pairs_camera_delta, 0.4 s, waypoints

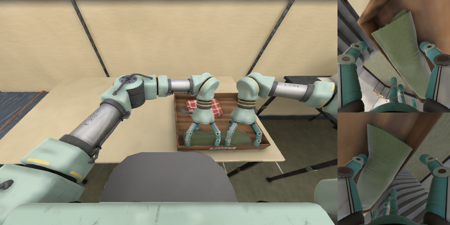R 314 118 515, 0 94 35, -1 35 -94, 125, tips 0 -71 147, 61 35 147, -61 35 147. L 144 119 515, 0 94 34, 0 -34 94, 126, tips 0 71 147, 61 -35 147, -61 -35 146. Base. Head 0 50. Camera 532, 0 -64 -77

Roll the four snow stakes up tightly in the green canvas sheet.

R: position x=+6 y=-46 z=-15 rotation rx=+2.2 ry=-0.1 rz=+0.0 grip=+1 thumb thumb_x=+0 thumb_y=-1 thumb_z=+0 index index_x=+0 index_y=+0 index_z=+0 middle middle_x=+0 middle_y=+0 middle_z=+0 | L: position x=-6 y=-46 z=-14 rotation rx=+2.2 ry=+0.0 rz=+0.0 grip=-1 thumb thumb_x=+0 thumb_y=+0 thumb_z=+0 index index_x=+0 index_y=+0 index_z=+0 middle middle_x=+0 middle_y=+0 middle_z=+1 | base forward=+0 left=+0 turn_left=+0.0
